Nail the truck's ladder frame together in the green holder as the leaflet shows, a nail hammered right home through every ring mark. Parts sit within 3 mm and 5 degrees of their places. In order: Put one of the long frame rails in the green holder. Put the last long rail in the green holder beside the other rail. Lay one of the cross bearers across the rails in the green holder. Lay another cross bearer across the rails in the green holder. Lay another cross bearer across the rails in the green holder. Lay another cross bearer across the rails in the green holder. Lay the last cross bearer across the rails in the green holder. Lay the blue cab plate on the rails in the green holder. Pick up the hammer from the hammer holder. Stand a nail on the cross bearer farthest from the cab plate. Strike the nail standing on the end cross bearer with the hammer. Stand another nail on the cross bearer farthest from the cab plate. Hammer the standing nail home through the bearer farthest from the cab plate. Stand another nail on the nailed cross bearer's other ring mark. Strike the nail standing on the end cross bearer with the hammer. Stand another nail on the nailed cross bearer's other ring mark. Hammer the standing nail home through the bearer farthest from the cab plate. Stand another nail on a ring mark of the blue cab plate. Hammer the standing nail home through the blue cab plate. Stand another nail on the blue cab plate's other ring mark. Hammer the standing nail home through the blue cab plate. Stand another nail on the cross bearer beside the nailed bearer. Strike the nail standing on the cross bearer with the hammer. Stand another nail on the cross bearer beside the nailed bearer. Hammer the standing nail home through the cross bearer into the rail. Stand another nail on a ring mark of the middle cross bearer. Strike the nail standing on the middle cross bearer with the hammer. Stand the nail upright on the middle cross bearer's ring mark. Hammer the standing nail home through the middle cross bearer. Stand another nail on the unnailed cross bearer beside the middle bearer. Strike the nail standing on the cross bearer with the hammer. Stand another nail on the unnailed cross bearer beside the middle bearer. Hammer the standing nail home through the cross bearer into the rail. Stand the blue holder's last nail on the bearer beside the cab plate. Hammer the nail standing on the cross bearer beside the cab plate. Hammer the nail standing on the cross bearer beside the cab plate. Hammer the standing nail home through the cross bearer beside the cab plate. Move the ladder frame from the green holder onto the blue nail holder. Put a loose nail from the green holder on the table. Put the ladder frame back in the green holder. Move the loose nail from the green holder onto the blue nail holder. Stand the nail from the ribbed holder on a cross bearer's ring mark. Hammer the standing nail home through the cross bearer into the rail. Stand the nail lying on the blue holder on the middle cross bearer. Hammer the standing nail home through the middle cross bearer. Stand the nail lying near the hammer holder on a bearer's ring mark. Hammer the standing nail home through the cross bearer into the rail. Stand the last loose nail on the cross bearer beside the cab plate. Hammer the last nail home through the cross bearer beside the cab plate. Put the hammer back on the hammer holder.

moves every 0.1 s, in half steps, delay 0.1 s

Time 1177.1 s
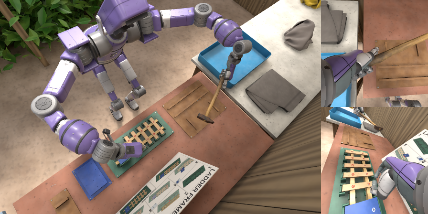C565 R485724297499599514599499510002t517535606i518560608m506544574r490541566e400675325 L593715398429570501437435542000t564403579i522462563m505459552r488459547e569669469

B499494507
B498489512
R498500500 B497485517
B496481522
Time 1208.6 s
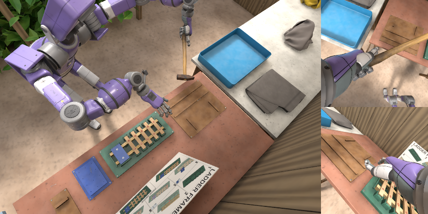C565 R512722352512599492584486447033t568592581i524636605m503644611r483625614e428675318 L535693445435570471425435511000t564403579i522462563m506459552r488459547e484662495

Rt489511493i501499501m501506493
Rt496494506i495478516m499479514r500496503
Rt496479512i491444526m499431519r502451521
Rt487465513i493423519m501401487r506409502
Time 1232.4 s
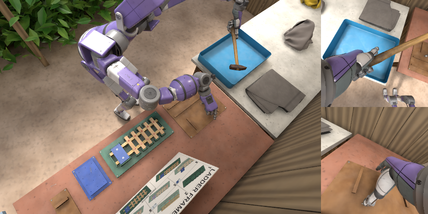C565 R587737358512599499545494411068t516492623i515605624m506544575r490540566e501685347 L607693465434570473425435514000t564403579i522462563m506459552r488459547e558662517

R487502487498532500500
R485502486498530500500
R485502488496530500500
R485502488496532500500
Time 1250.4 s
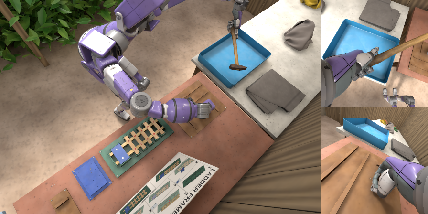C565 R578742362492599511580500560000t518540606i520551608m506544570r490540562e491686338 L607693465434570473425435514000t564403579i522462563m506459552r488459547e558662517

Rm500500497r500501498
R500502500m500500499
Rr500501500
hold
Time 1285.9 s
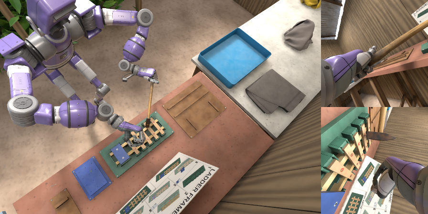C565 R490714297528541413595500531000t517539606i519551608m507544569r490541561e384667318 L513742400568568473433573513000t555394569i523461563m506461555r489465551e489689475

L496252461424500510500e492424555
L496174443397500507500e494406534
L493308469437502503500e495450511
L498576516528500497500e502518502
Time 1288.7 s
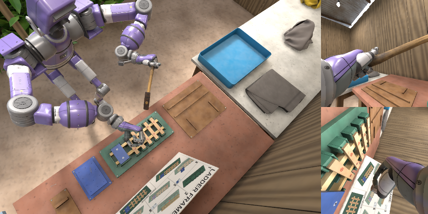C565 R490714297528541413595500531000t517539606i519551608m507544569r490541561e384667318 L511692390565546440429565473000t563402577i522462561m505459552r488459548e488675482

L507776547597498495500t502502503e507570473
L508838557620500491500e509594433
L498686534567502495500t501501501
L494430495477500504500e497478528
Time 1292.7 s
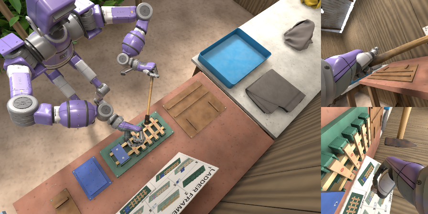C565 R490714297528541413595500531000t517539606i519551608m507544569r490541561e384667318 L513739399568568472432573511000t561398573i522462562m505460554r488461550e490688475

L492428495477500504500e497476528
L498252462424498510500e494422556
L498174443396500509500e492408533
L493306469437502503500t500501501
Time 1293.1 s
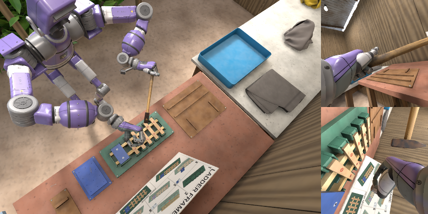C565 R490714297528541413595500531000t517539606i519551608m507544569r490541561e384667318 L512701391566551444429567479000t564403579i522463561m505459552r488459548e488677481

L498570518526500497500e500516500
L507776547597500493500e507570475
L506836557618502491500t501502502e509594433
L498690536567502495500e503558450
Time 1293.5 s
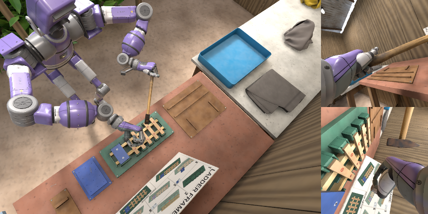C565 R490714297528541413595500531000t517539606i519551608m507544569r490541561e384667318 L513739399568568472433573512000t559397573i522462562m505460554r488461550e490687475

L494428495477500504500e497476528
L496250461425498508500e494424558
L496172443397500507500e492406533
L493306469437502503500t498500501e494448513
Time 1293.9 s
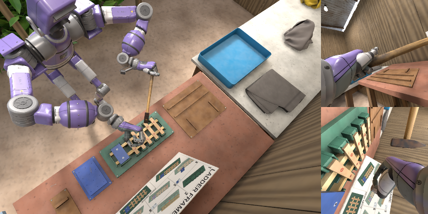C565 R490714297528541413595500531000t517539606i519551608m507544569r490541561e384667318 L512700392566550444430568478000t563403579i522463561m505459552r488459548e488677481

L498576516528500499500t500501501e502520504
L507776547597500495500t502503503e507572477
L508834557618500491500e509594433
L498680534563502495500
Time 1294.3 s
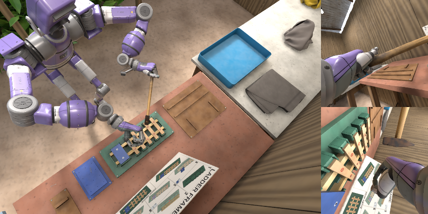C565 R490714297528541413595500531000t517539606i519551608m507544569r490541561e384667318 L513739399568568472433573512000t559397573i522462562m505460554r488461550e490688475

L492428495477500506500e497476530
L498252462425498508500e494422554
L496174443399500507500e493406531
L493302469t498500500e494446513
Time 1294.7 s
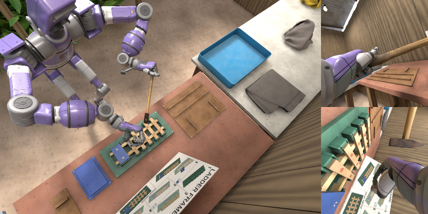C565 R490714297528541413595500531000t517539606i519551608m507544569r490541561e384667318 L512701392566551444430568479000t563403579i522463561m505459552r488459548e488677481

L498574516526500499500t501501501e500522498
L507776547597500493500e507574475
L506832557618500491500e509594433
L498688536567502495500
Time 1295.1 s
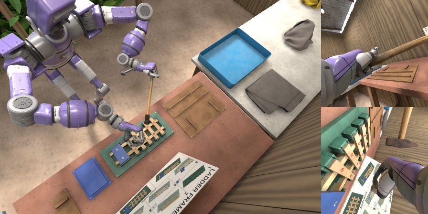C565 R490714297528541413595500531000t517539606i519551608m507544569r490541561e384667318 L513738399568568472432573511000t561398574i522462562m505460554r488461550e490688475

L494434495479500504500e497478526
L496326477451498507500e495442546
L496382483472500503500
L499460494t500501501
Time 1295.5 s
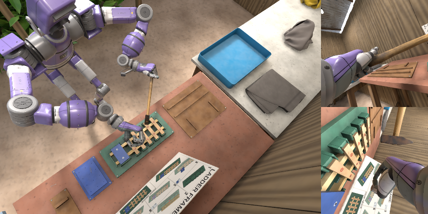C565 R490714297528541413595500531000t517539606i519551608m507544569r490541561e384667318 L512720396566562458431572496000t563403578i522463562m505459552r488459547e489682480

Lt501502501
L500496500
L497422488470500501500e499480512
L498292464421500505500e495448508
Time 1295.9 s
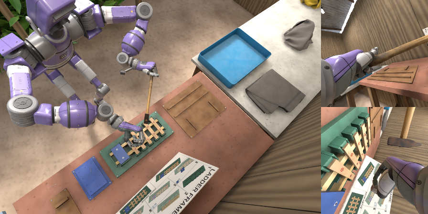C565 R490714297528541413595500531000t517539606i519551608m507544569r490541561e384667318 L512715395566559455431572492000t564404579i522464562m505459552r488459547e489681481

L497344474439500505500e497460508
L498574516522500500500e500522500
L507780547595500494500e507574475
L508836557618500491500e510594431
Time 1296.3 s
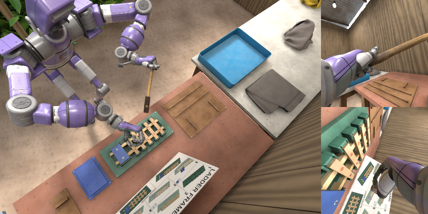C565 R490714297528541413595500531000t517539606i519551608m507544569r490541561e384667318 L512722396567563460431572498000t564404578i522463562m505459552r488459547e489682479

L498686534565500495500e505556452
L492428495477500506500e497476530
L496252463424500510500e492424557
L496178443399500507500e494410536
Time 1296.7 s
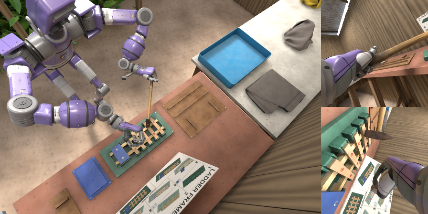C565 R490714297528541413595500531000t517539606i519551608m507544569r490541561e384667318 L512720396566561456430571494000t564403578i522464562m505459552r488459548e489682480

L494300467435500503500t497499501
L498578518528500499500t500501501e500518500
L507778547597500493500t502502503e507570473
L508836557620500491500e510594431
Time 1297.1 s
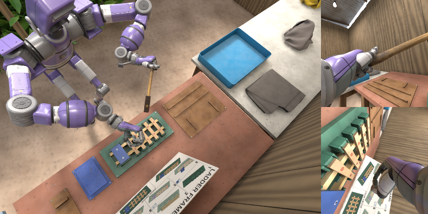C565 R490714297528541413595500531000t517539606i519551608m507544569r490541561e384667318 L512722396567563459431572497000t564403578i522463562m505459552r488459547e489682479

L498686534567502495500
L494430495477500504500t502506507e497478528
L498252464425498508500e494424558
L496170443396500509500e492406535
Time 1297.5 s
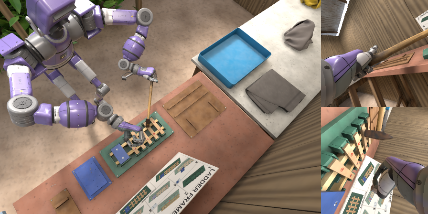C565 R490714297528541413595500531000t517539606i519551608m507544569r490541561e384667318 L512720396566561457430572494000t564403579i522464562m505459552r488459548e489683480

L494300467433502503500t497499501
L498576518526500497500t501501501e500522500
L507776547597498495500e507572473
L506836557619500493500e510592431
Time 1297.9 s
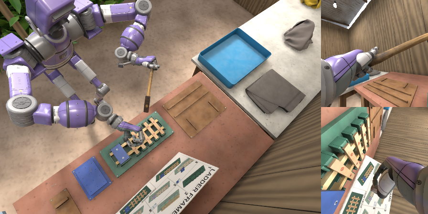C565 R490714297528541413595500531000t517539606i519551608m507544569r490541561e384667318 L512722396567563460431572497000t564403579i522463562m505459552r488459547e489683479

L498684534565502495500
L494430495477500504500e497476528
L496250461425500508500e492424555
L496176443399500507500e494408538
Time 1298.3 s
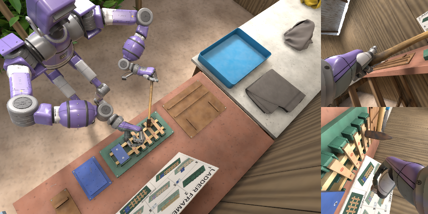C565 R490714297528541413595500531000t517539606i519551608m507544569r490541561e384667318 L512720395566561456430571493000t563403578i522464562m505459552r488459547e489683480

L493302469435502503500t498500501
L498578518528500497500t500501501e500520498
L507778547597500493500t502503503e507570473
L508836557618500491500e510594431
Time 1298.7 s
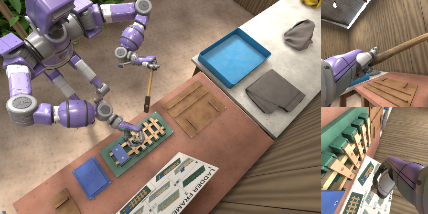C565 R490714297528541413595500531000t517539606i519551608m507544569r490541561e384667318 L512722396567562459431572497000t563403579i522463562m505459552r488459547e489682479

L498690536567502495500
L492432495479500506500e497478528
L500252464424498510500e492422555
L498172443397498507500e494408536
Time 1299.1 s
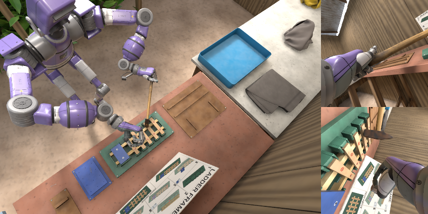C565 R490714297528541413595500531000t517539606i519551608m507544569r490541561e384667318 L512720395566561456430571493000t564403579i522464562m505459552r488459548e489682480

L493306469437500503500t497499500
L498582518530500497500t500501501e500522498
L507774547597500493500t502502502e507570475
L506836559619500493500e509592435
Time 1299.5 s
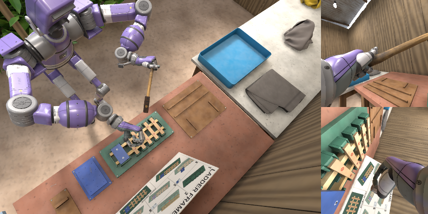C565 R490714297528541413595500531000t517539606i519551608m507544569r490541561e384667318 L512723396567563460431572498000t563403579i522463562m505459552r488459548e489683479

L498678534563502495500
L494432495477500504500e497476526
L500254464424498510500e494422558
L498176445396500509500t502505506e492406535
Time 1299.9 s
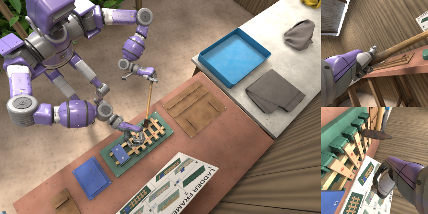C565 R490714297528541413595500531000t517539606i519551608m507544569r490541561e384667318 L512720395566561456430571494000t564403578i522464562m505459552r488459548e489682480

L493304469435500503500t498500501e496452516
L498574516528500497500t500501501e500522498
L507778547597500493500t502503503e507570473
L506836557618500491500e510594429
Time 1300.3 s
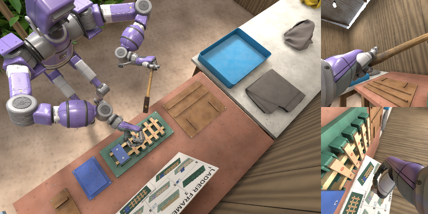C565 R490714297528541413595500531000t517539606i519551608m507544569r490541561e384667318 L512723396567563460431572498000t563403578i522463562m505459552r488459548e489683479

L498682534565500495500
L494432497479500506500e495478526
L498326482451498507500e495440550
L498382486472500501500
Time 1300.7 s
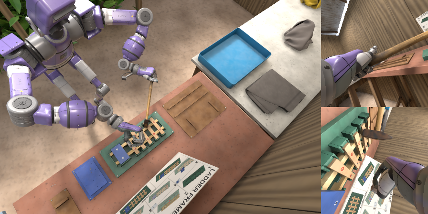C565 R490714297528541413595500531000t517539606i519551608m507544569r490541561e384667318 L512725397566563460431572498000t564403578i522463562m505459552r488459548e489684480

L499464494t499501501
L500498498500500500500t501502501
L500496500t501501501
L499422488472500503500
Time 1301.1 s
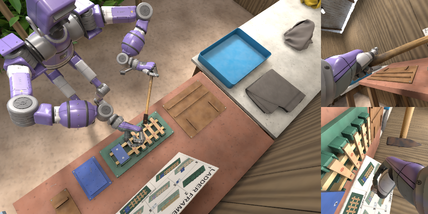C565 R490714297528541413595500531000t517539606i519551608m507544569r490541561e384667318 L512721396567562458431572497000t563403579i522463562m505459552r488459548e489682480

L498292464423498508500e497446512
L497340475439498505500e497456506
L498576516522500498500e500522498
L507780547593500494500e507576473
